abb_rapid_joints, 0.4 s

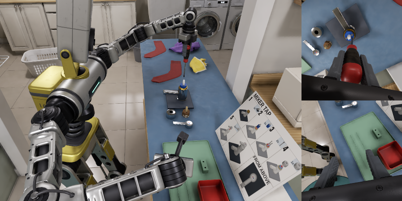R joints 100 65 -96 96 -46 71 -66, 448 -208 276, 0 71 -71, 100 0 1, 55. L joints 101 67 -77 71 86 -114 153, 445 492 323, 0 0 -100, 51 86 0, 29. Torso joints 452. Base. Camera 456 -670 882, -14 77 -62, 98 18 0
T_ROB_R: MoveAbsJ [100.4,65.4,-96.4,96.2,-45.5,70.7,-65.7], vmax, fine, tool0;
T_ROB_R: g_MoveTo 55.2;
T_ROB_L: MoveAbsJ [101.3,67.1,-76.7,70.8,86.5,-113.9,152.5], vmax, fine, tool0;
T_ROB_L: g_MoveTo 29.0;
Set_torso [451.9];
Set_base [0.0,0.0,0.0];

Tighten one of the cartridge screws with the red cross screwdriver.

T_ROB_L: MoveAbsJ [98.8,68.5,-76.5,73.0,86.8,-111.6,158.8], vmax, fine, tool0;
T_ROB_L: g_MoveTo 19.1;
